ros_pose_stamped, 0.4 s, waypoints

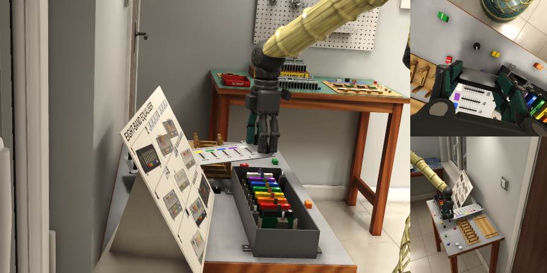R 435 -541 100, -1 2 -100, 67 74 1, 74. Camera 1751 52 517, -83 -48 -28, -52 85 7
pose: {position: {x: 0.4351, y: -0.5412, z: 0.0998}, orientation: {x: -0.361, y: -0.932, z: -0.009, w: 0.007}}
gripper: {position: 0.0741}

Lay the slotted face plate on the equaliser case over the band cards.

pose: {position: {x: 0.2921, y: -0.6031, z: 0.1169}, orientation: {x: -0.212, y: -0.975, z: 0.015, w: -0.062}}
